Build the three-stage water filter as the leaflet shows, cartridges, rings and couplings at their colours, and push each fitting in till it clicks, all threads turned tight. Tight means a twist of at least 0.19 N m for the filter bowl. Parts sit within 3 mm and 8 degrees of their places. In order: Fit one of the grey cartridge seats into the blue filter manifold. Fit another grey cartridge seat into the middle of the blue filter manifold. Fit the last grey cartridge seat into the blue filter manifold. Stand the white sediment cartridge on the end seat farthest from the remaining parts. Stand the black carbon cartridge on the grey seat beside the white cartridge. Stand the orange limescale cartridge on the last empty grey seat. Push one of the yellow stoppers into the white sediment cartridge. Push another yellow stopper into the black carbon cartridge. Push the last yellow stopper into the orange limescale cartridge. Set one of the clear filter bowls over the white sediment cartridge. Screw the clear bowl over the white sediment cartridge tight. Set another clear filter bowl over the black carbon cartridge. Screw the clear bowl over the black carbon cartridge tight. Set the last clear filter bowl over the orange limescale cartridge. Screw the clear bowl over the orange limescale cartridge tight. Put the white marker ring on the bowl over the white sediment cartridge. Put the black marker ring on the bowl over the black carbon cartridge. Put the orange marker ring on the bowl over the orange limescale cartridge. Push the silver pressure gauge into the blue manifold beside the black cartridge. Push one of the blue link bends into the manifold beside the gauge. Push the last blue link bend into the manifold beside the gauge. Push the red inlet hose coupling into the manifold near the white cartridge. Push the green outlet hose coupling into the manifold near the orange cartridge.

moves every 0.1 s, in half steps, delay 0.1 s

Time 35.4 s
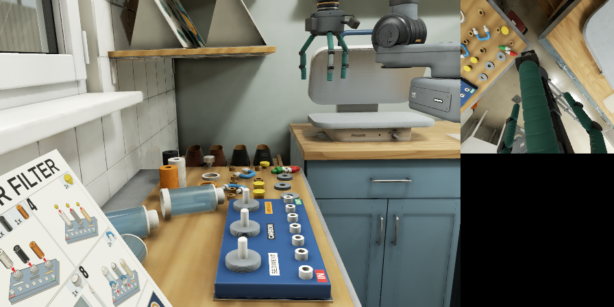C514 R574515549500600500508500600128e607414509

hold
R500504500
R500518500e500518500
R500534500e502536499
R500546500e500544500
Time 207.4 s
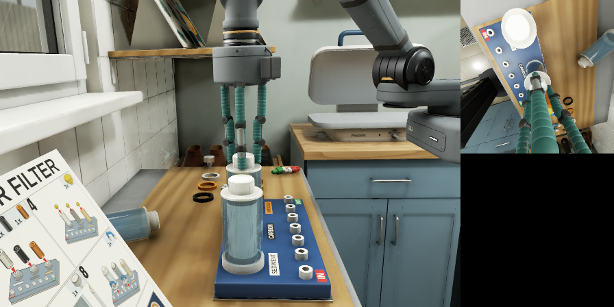C514 R505543420500600500407500464039e555454447

hold
R501500502500544500500
R501500502500588500500
R501500502500606500500
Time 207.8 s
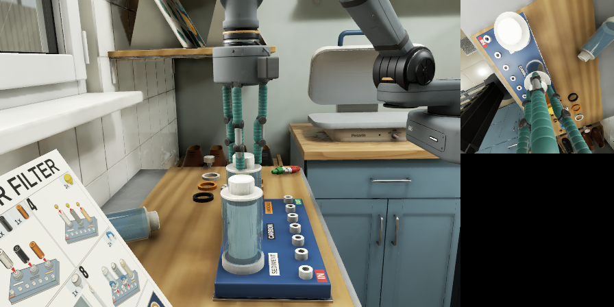C514 R505543420500600500401500485038e555454447

R501500502500606500500
R501500502500606500500
R501500502500606500500
R499500503499606498500
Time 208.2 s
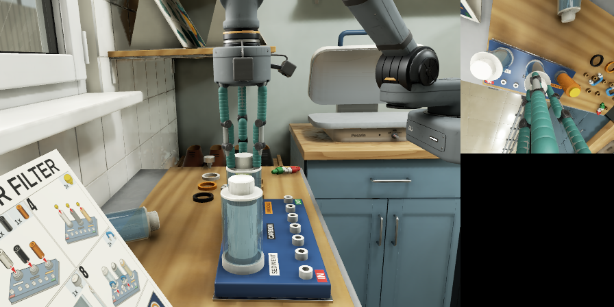C514 R505543420500600500420500559038e556454446

R499500503499606498500
R499500503500606500500
R499500503500604500500
R499500503500604500500
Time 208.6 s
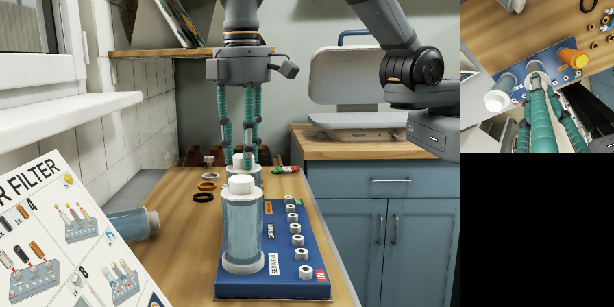C514 R505543420500600500486500599038e556453444

R499500503499606498500
R499500503499606498500
R499500503499604498500
R499500503499604498500
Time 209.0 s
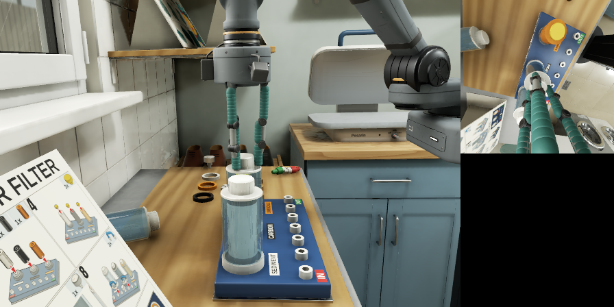C514 R505543420500600500568500573038e557453442

R499500503499604498500
R499500503499604498500
R499500503499606498500
R499500503499604498500
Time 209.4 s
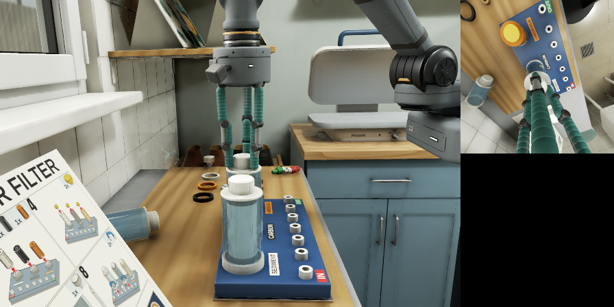C514 R505543420500600501600500503038e558454440

R499500503499604498500
R499500503499606498500
R499500503497606499500
R498500501497604499500e504510488
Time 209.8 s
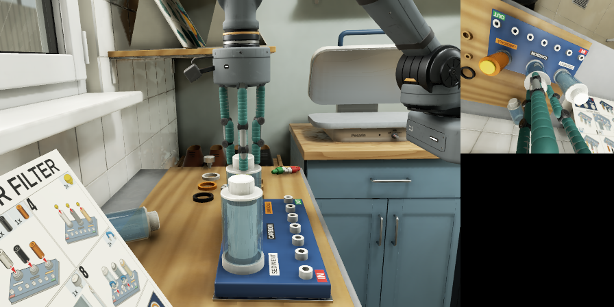C514 R505543420500600501579500439038e559455439

R498500501498598501500
R498500501500562500500
R498500501500522500500
hold
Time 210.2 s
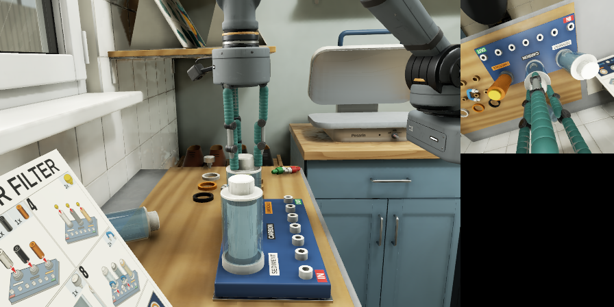C514 R505543420501600500534500406038e559456436

hold
R498500501500492500511
R498500501500480500500
R498500501498444501500
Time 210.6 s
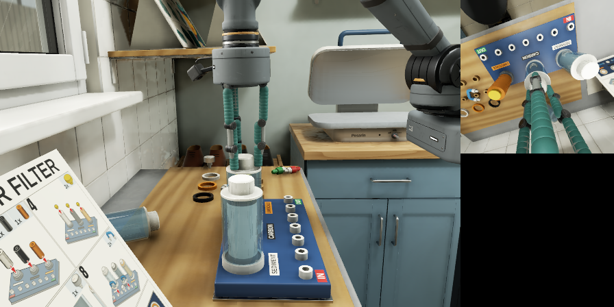C514 R505543420501600500539500408043e559456437

R502500499498406501500
R502500499500390500500
R502500499500388500500
R500500500500388500500
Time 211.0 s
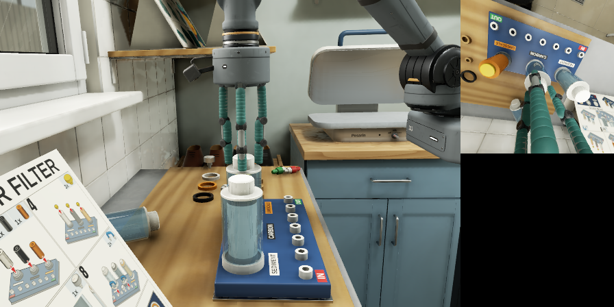C514 R505543420500600500592500461049e559455438

R500500500500388500500
R500500500500388500500
R500500500498388501500
R500500500498388501500
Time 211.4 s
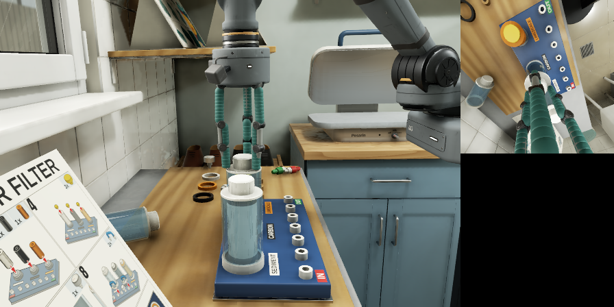C514 R505543420500600500590500543049e558454440

R500500500500388500500
R500500500500388500500
R500500500500388500500
R500500500500388500500
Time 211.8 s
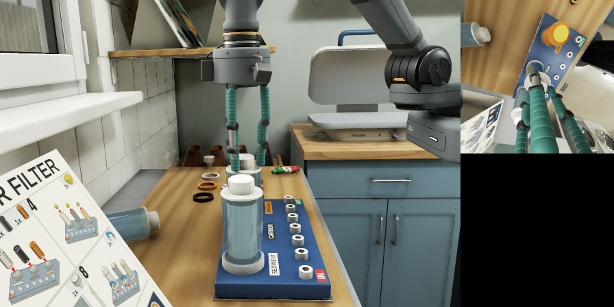C514 R505543420500600500538500593049e557453442

R503500501499388498500
R500500500499388498500
R500500500500388500500
R500500500500388500500
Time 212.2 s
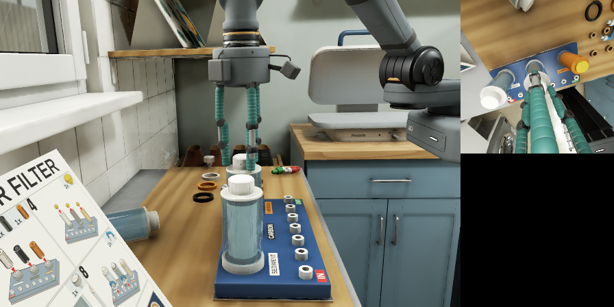C514 R505543420500600500446500584049e556454445

R500500500500388500500
R500500500500388500500
R500500500500386500500
R500500500500386500500
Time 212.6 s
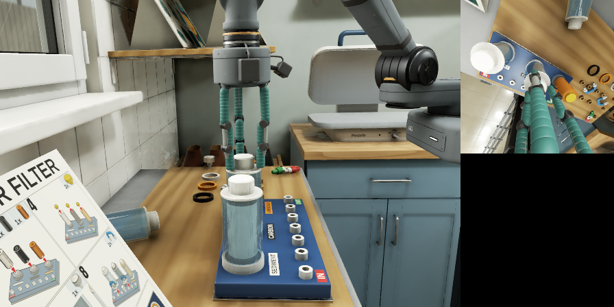C514 R505543420500600500401500515049e555454447

R500500500500396500478
R500500500500434500500
R500500500500474500500
hold
